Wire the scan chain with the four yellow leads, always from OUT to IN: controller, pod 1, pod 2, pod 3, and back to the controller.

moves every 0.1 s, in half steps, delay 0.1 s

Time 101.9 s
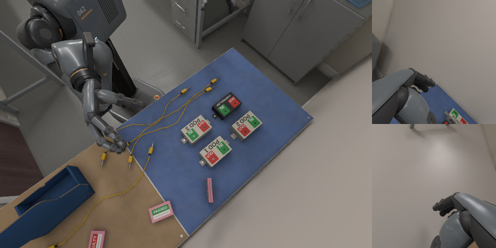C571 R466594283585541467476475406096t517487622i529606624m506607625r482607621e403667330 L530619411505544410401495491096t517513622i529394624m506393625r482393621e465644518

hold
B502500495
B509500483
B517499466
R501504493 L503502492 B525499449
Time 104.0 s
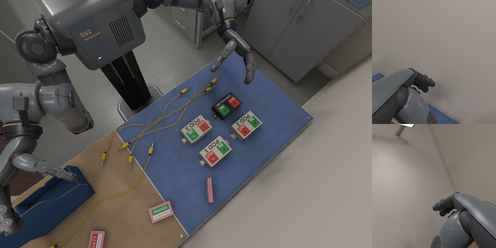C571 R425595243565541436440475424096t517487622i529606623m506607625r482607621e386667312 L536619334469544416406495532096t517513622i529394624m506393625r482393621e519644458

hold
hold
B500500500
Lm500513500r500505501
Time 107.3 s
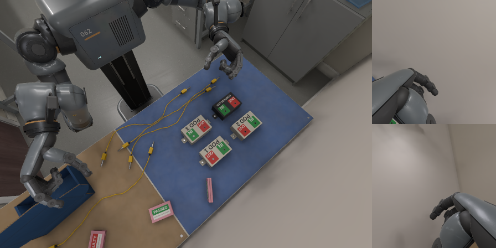C571 R432606249561556444453469417038t517507624i527580625m506544575r487540567e383669315 L523606327454502411412490546038t517493624i527420625m506456576r487460567e518645459

R522552521505484528500t500510500i500494500 L462438507450516542500t500490500i500506500
R520548522505482528500t500508500i500497500e470506506 L471442514451514544500t500492500i500503500
R518546523504482526500t500499500i500495499e469504504 L480446519454514547500t500501500i500505499m500500499
R515546522503482527500t501510498i499485496m500500498r500500498 L488452522457516548500t501490498i499515496m500500497r500500498
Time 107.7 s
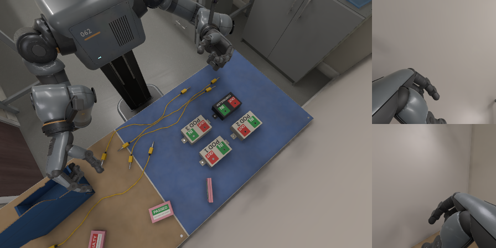C571 R437617254554571454471464411020t517520624i526570625m506544575r487540567e378671317 L514591329451455425422483560020t517480624i526430625m506456576r487460567e511659450

R513546521501482528500t500502500i500501500m500500499r500500499 L495458526458516550500t500498500i500499500m500500499r500500499
R513542521499482529500t500506499i500499500 L503466529459516552500t500494499i500501500e469530478
R512540519498482527500t499499501i500508502m500500501r500500501 L508474529460518551500t499501501i500492502m500500501r500500501e496504502
R510538520498482527500 L514482529463520552500m500500501e506492510
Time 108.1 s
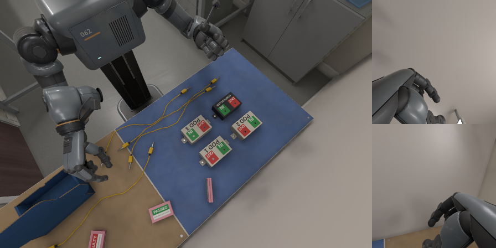C571 R439628259543581461490461409013t517525623i525565624m506544574r487540566e372672318 L514580335468420450437478575013t517475623i525435624m506456574r487460566e503669443

R508536518496482528500 L523492529464518554500
R509534516494482526500 L527500528466518553500
R505534513494484526500 L528508525466520555500
R505532511491484525500 L531516522468520554500
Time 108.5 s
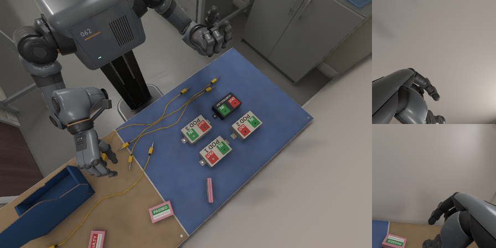C571 R441636263531587463511458410016t517524624i525569625m506544575r487540567e365671319 L519577342499403477458479588016t517476624i525431625m506456575r487460567e501670443

R505530511489484526500 L532526519468520554500
R504528509487484527500 L533536517469518556500
R506528508487484525500 L534544514470518558500
R505528507486486523500 L532552510469518556500
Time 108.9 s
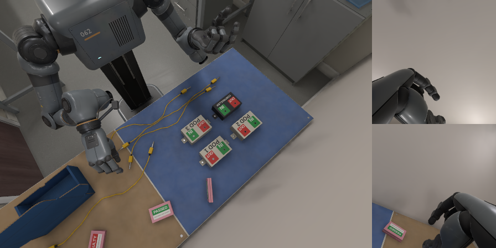C571 R442642265518589458530455416016t517524624i526569625m506544575r487540567e359670318 L528583347537407497478488597016t517476624i525431625m506456575r487460567e490676439

R507528506484486524500e468484491 L532562509469518556500
R507528506482486525500 L530570505470516558500
R507528506481486523500 L525578503472516559500e446512494
R508532508481484521500 L520586502472514559500e463504509
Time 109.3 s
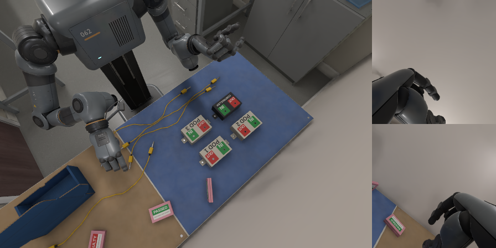C571 R443649266506586449547452426016t517524624i526569625m506544575r487540567e352667317 L536597350573432508493505600016t517476624i525431625m506456575r487460567e478681436

R508536510482482520500 L517594504471510560500e473500518
R509538511482482520500 L512600504471508560500e473500518
R506544515482480518500 L508608503471506562500e479498522
R503550518483478518500 L500614506473502561500e477498523
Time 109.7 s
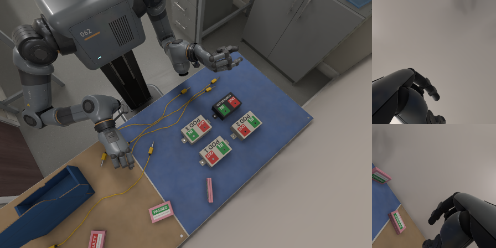C571 R444656268500578438563451439016t517524624i526569625m506544575r487540567e346663317 L540618350595472512495524597016t517476624i526431625m506456575r487460567e471681439

R499556520488476518500 L494618511475498560500e476496525
R496558521490478517500 L489620515474494558500e471494525
R491560521491478515500 L485622521476488557500e469492526
R487562521495478513500 L478618526479484554500e475492530
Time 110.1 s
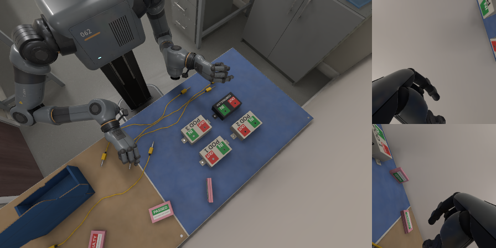C571 R444669272502571429579456458016t517524624i526569625m506544575r487540567e334658321 L539649353596524514477538590016t517476624i526431625m506456575r487460567e464680446

R481558521499480513500 L473614533481482549500e471490529
R478554520501482513500 L472608537483480544500e463490526
R475550517502484510500 L472598542486478540500e475488528
R475542513503488507500 L475580539490478532500e479490522
